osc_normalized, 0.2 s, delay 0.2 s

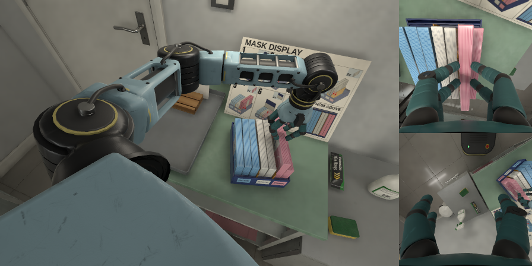R 440 -165 406, 0 0 -100, 0 100 0, 112, tips 19 -66 131, 19 66 131, -19 66 131, -19 -66 131. L 520 174 146, -1 1 -100, 73 -69 -1, 17, tips 19 16 130, 19 -17 131, -19 -17 131, -19 16 130. Base. Head 51 54. Camera 100 57 640, 36 45 -81, 78 -62 0

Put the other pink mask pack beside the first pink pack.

[0.000, 0.000, 0.000, 0.000, 0.000, 0.000, -1.00, 0.000, 0.000, 0.000, 0.000, 0.000, 0.000, 0.000, 0.000, 0.000, 0.000, 0.000, 0.000, 0.004, -0.004, -0.005, 0.000, 0.000, 0.000, 0.97, 0.000, 0.000, 0.000, 0.000, 0.000, 0.000, 0.000, 0.000, 0.000, 0.000, 0.000, 0.000, 0.000, 0.000, 0.000, 0.000, 0.000]
